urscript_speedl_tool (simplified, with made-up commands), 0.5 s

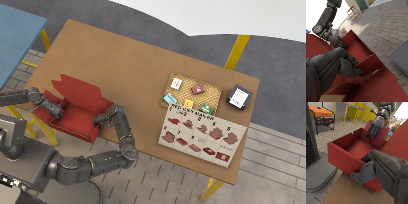R -248 1697 686, -11 94 -31, -96 -2 29, 9, tips 13 28 103, 14 48 104, 3 50 104, -10 52 101, -24 53 91. L -489 1677 746, 8 100 -3, -93 8 36, 0, tips 13 -31 105, 18 -42 105, 3 -44 104, -11 -45 103, -23 -40 92. Base. Camera 2533, 4 89 45, 100 -4 0

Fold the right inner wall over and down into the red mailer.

right: speedl(in_tool([-0.010, 0.002, 0.041, 0.00, 0.01, 0.00]), a=5)
right: rq_move(255)
right: set_thumb([0.000, 0.005, -0.002])
right: set_index([0.000, 0.000, 0.000])
right: set_middle([0.000, 0.000, 0.000])
right: set_ring([0.000, 0.000, 0.000])
right: set_little([0.000, 0.000, 0.000])
left: speedl(in_tool([0.001, 0.000, -0.001, 0.00, 0.00, 0.00]), a=5)
left: rq_move(254)
left: set_thumb([0.000, 0.000, 0.000])
left: set_index([0.000, 0.000, 0.000])
left: set_middle([0.000, 0.000, 0.000])
left: set_ring([0.000, 0.000, 0.000])
left: set_little([0.000, 0.000, 0.000])
set_base([0.000, 0.000, 0.000])
